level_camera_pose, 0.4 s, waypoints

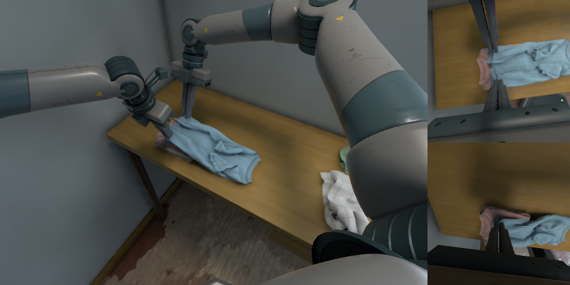R -95 493 564, -17 94 -28, 86 0 -51, 4. L -150 493 469, 16 95 27, 86 0 -51, 3. Base. Head -24 49. Camera 1418, 0 75 66, 100 0 0
R476623391483594472586500449004 L463623367516595527586500449003 B500500500 E500500

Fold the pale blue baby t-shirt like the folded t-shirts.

R472630395483595472586501449000 L458630371516595527586500449005 E501500
